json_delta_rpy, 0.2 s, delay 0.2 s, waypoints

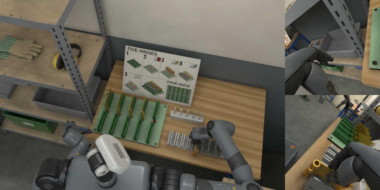R 390 -355 79, 0 1 -100, 16 99 0, 0, tips 16 39 124, 24 55 125, 6 56 125, -13 40 67. L 385 295 56, 0 0 -100, -82 -57 0, 96, tips 17 13 122, 29 -106 123, 6 -107 125, -18 -107 121. Base. Camera -193 -179 1537, 50 8 -86, 11 -99 -3

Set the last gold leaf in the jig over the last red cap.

{"right": {"position": {"x": 0.0, "y": -0.4, "z": 5.0}, "rotation": {"roll": 0.1, "pitch": -0.2, "yaw": 0.0}, "thumb": {"thumb_x": 4.2, "thumb_y": 26.7, "thumb_z": -13.6}, "index": {"index_x": -1.1, "index_y": -16.7, "index_z": -7.4}, "middle": {"middle_x": 0.0, "middle_y": -14.4, "middle_z": -8.3}, "ring": {"ring_x": 0.0, "ring_y": 0.1, "ring_z": -4.5}}, "left": {"position": {"x": 0.1, "y": -0.4, "z": 0.1}}, "base": {"forward": 0.1, "left": -0.1, "turn_left": 0.0}}
